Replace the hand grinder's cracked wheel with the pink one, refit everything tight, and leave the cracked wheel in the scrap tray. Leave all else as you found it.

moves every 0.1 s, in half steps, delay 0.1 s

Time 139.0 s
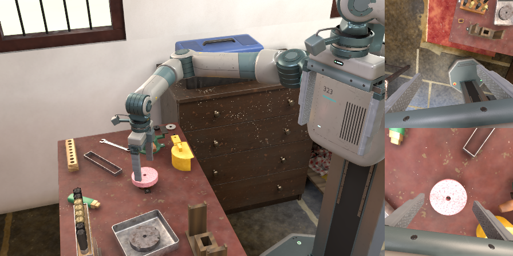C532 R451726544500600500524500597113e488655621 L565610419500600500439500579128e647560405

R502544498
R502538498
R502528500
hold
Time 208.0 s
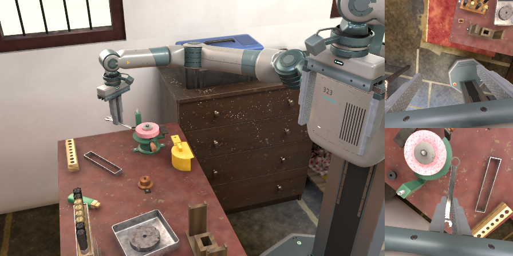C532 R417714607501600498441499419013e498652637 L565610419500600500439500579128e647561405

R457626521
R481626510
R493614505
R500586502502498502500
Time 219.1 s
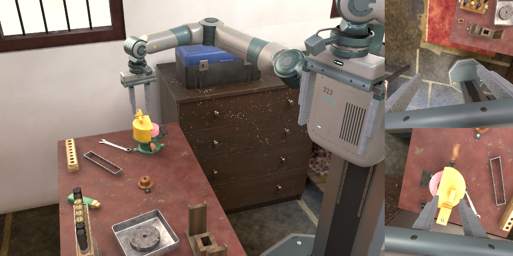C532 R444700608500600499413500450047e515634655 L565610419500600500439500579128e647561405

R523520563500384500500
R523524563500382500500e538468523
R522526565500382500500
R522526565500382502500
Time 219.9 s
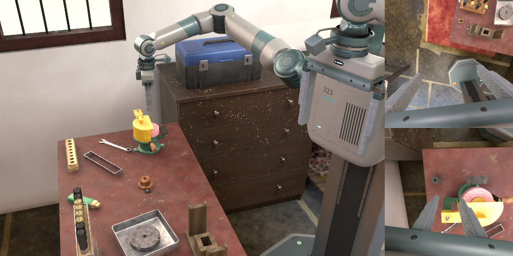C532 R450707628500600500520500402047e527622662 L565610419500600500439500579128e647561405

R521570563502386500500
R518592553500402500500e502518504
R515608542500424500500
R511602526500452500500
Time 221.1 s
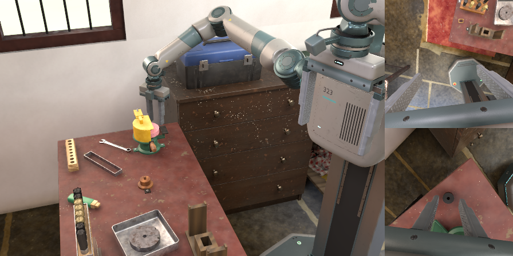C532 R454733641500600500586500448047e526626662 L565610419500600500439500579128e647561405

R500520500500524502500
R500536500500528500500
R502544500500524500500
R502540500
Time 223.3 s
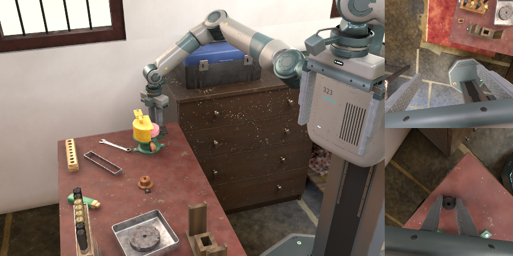C532 R454742641500600500576500435029e523629661 L565610419500600500439500579128e647561405

R500378496500484500500
R493366489500456500500e529474514
R486370482500424500500e517486508
R479390477500398500500e504502502
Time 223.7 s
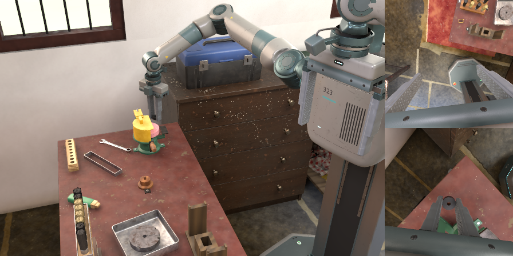C532 R453726640500600500581500442029e528623663 L565610419500600500439500579128e647561405

R475410473500384500500e490514497
R473428471500378500500
R473440471502376500500
R473448471502376500500
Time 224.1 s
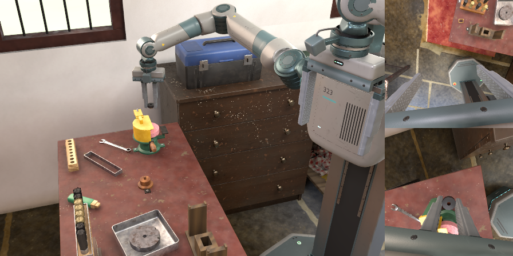C532 R449710636500600499600500496029e528624663 L565610419500600500439500579128e647561405

R473454471502376500500
R473456471500376500500
R473460471500374500500
R473462471500374500500
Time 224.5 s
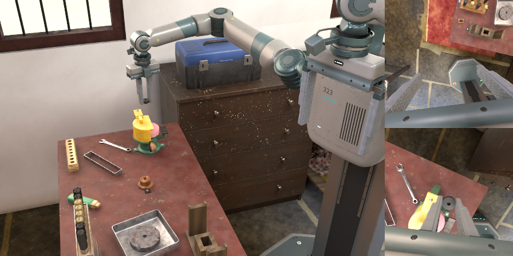C532 R445703632500600500580500560029e524627661 L565610419500600500439500579128e647561405

R473466471500374500500
R473480471500376502500
R475498471500382502500
R481524477500408502500
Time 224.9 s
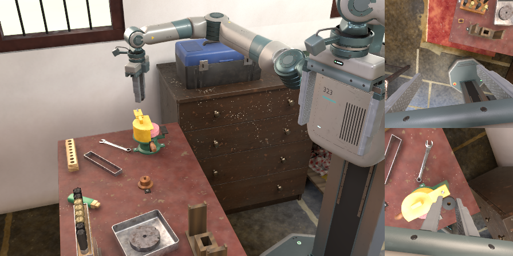C532 R440698627500600500524500597029e519631658 L565610419500600500439500579128e647561405

R488542486502440500500
R495538493
hold
R502508498500496502500
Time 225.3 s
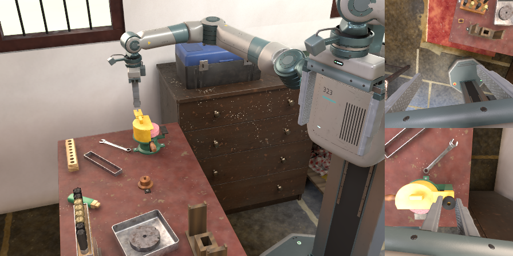C532 R437703625500600500484500599029e516634656 L565610419500600500439500579128e647561405

hold
hold
hold
R504500500
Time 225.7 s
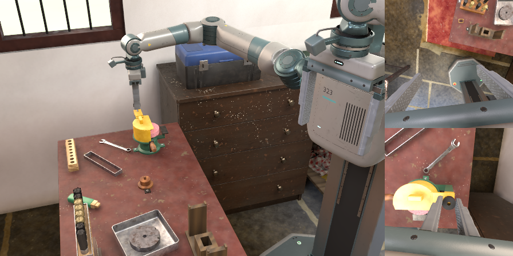C532 R437704624499600500482500598029e517634656 L565610419500600500439500579128e647561405

R504506500
R504508500
R504510500
R502510500
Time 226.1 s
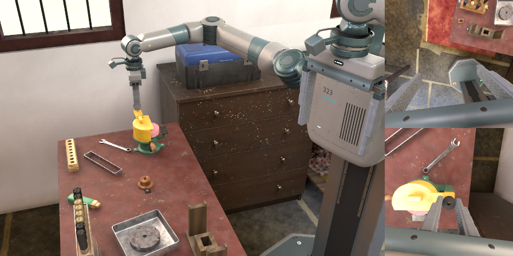C532 R437705625499600500482500598029e517634656 L565610419500600500439500579128e647561405

R502510500
R502508500
hold
R504500500
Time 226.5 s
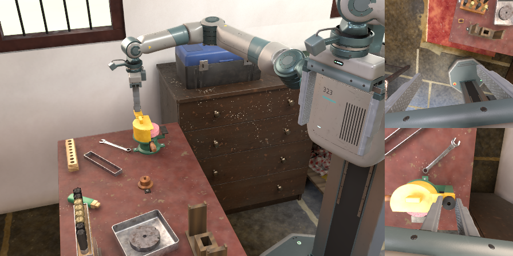C532 R437707624499600500482500598029e517634656 L565610419500600500439500579128e647561405

R504498500500500500500
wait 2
R504498500500546500500
R504498500500592500500
R504500500500630500500
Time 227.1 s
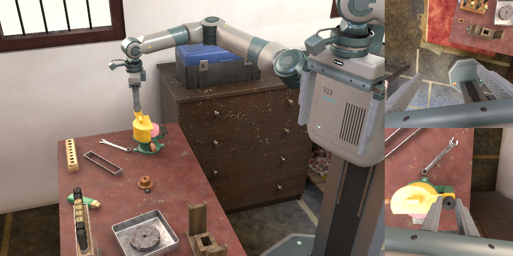C532 R437707624499600500493500600029e516634656 L565610419500600500439500579128e647561405

R504500500500646500500
R504500500498652500500
R504500500498654500500
R504500500498656500500
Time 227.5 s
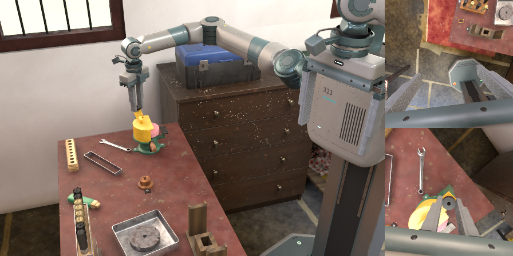C532 R437707624500600500564500577029e516634656 L565610418500600500439500579128e647561405

R504500500498656500500e496508500
R504500500498656500500
R504500500498656500500
R504500500500656500500
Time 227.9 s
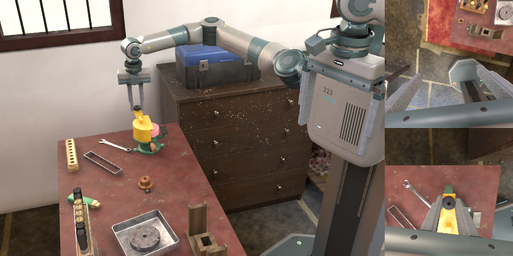C532 R437707624500600500600500504029e516634656 L565610418500600500439500579128e647561405

R504500500500656500500
R504500500500656500500
R504500500500656500500
R504500500500656500500
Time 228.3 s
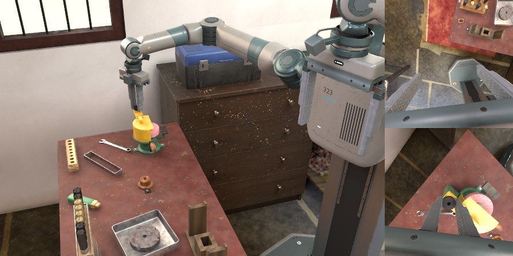C532 R437707624500600500569500428029e516634656 L565610419500600500439500579128e647561405

R504500500500656500500
R504500500500654500500
R504500500500654500500
R504500500500656500500
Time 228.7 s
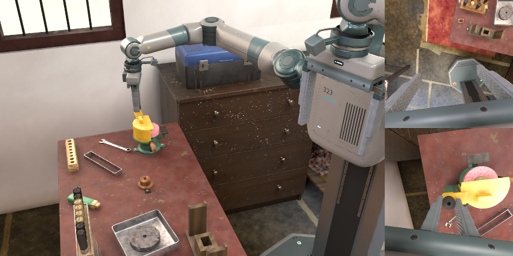C532 R437707624500600500493500400029e516634656 L565610419500600500439500579128e647561405

R504500500500656500500e500508502
R504500500500656500500
R504500500500656500500
R504500500500656500500
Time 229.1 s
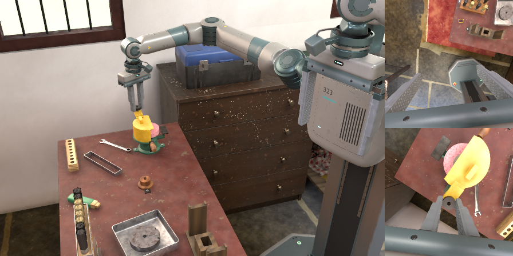C532 R437707624500600500421500439029e516634656 L565610418500600500439500579128e647561405

R504500500500656500500
R504500500500654500500
R504500500500654500500
R504500500500654500500
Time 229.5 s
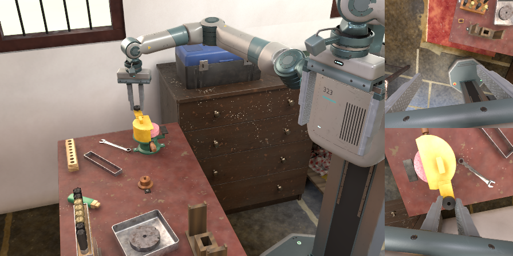C532 R437707624500600500402500518029e516634656 L565610418500600500439500579128e647561405

R504500500500622500500
R504500500500578500500
hold
hold
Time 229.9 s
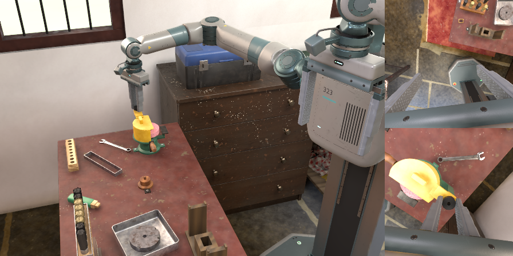C532 R437708624500600500430500571029e516634656 L565610418500600500439500579128e647561405

hold
hold
R502498500
hold
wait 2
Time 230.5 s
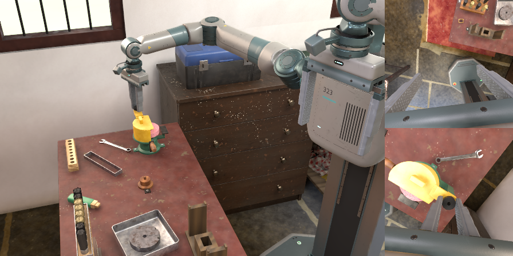C532 R437708624500600500432500574029e516634656 L565610419500600500439500579128e647561405

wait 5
R504498500500454500510
R504500500500408500500
R504500500500370500500
R502498498500356500500
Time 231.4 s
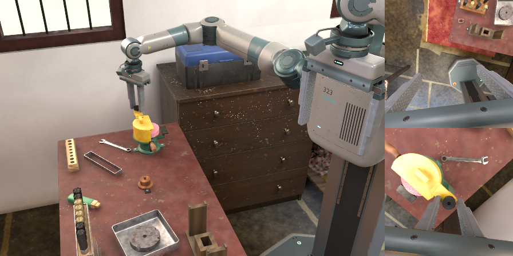C532 R437708625500600500415500553039e516634656 L565610419500600500439500579128e647561405

R502496498500352502500
R502496498500350502500
R502496500500348502500
R502496500502348500500
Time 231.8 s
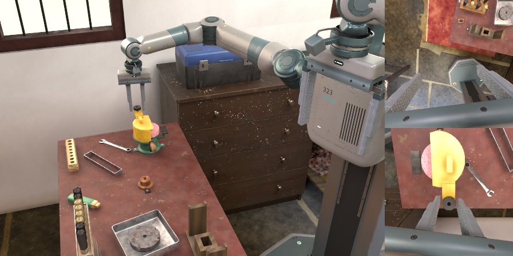C532 R437708624500600500403500475039e516634656 L565610419500600500439500579128e647561405

R502496500502348500500
R502498500500348500500
R502496500500348500500
R504496500500348500500
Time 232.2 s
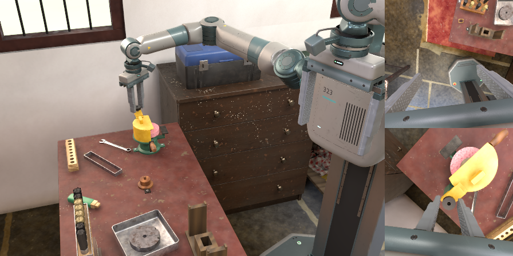C532 R437708625500600500453500412039e516634656 L565610419500600500439500579128e647561405

R504496498500348502500
R504496498500348502500
R502496498500348500500
R502496500500348500500
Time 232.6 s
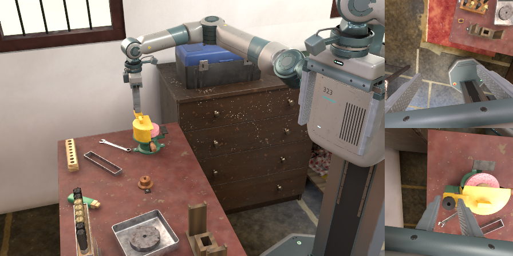C532 R437708624500600500533500405039e516633656 L565610419500600500439500579128e647561405

R502498500500348500500e496512500
R502498500500348500500
R502496500500348500500
R502496500500348500500
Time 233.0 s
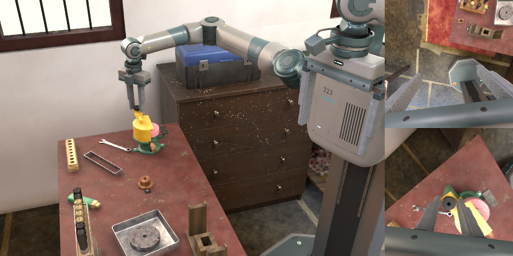C532 R437708624500600500592500460039e516634656 L565610419500600500439500579128e647561405

R504496500500348500500
R504496498500348500500
R504496498500348500500
R502496498500348500500
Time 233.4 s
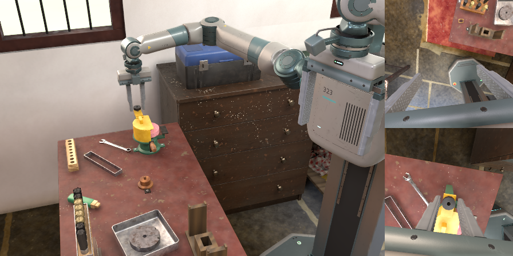C532 R437707624500600500592500540039e516634656 L565610419500600500439500579128e647561405

R502496500500352500500
R502498500500384500500
R504498500500426502461
hold
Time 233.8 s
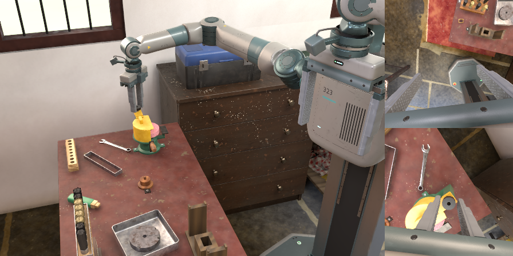C532 R437707624500600500541500591039e516634656 L565610419500600500439500579128e647561405

hold
R504496500500530500500
R504496500500578500500
R504496500500620500500
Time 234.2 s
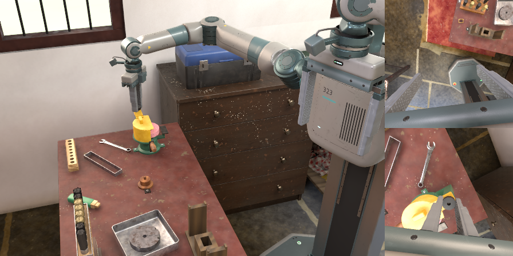C532 R437707624500600500539501592027e516634656 L565610419500600500439500579128e647561405

R502496500500640500500
R502496500500648500500
R502496500500652500500
R502496500500652500500
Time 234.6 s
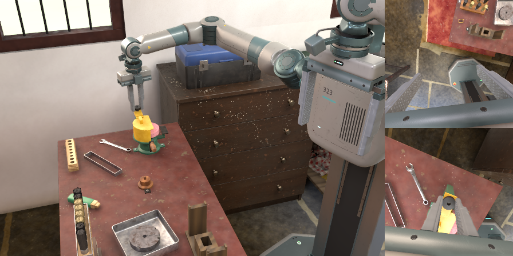C532 R437707624500600500591500542027e516633656 L565610419500600500439500579128e647561405

R504496500500654500500
R504496500500654500500e496510500
R504496500500654500500
R502496500500652500500
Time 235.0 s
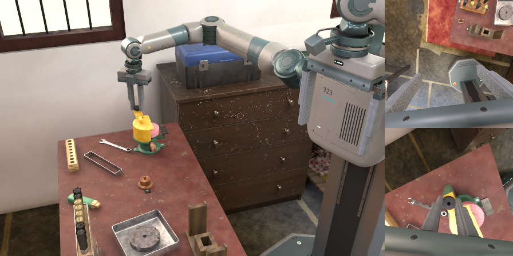C532 R437707624500600500592500461027e516633656 L565610419500600500439500579128e647561405

R502496500500652500500
R502496500500654500500
R502496500500654500500
R502498500500654500500
